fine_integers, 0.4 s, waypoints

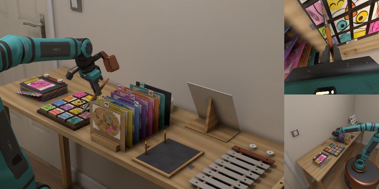R 514 0 108, 31 -11 -94, 35 94 1, 12. Camera -798 -1003 817, 79 47 -40, 51 -86 0
51361,24,10789,4962,27612,-778,1241

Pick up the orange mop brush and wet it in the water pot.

53205,-1054,10822,4963,27556,-779,3
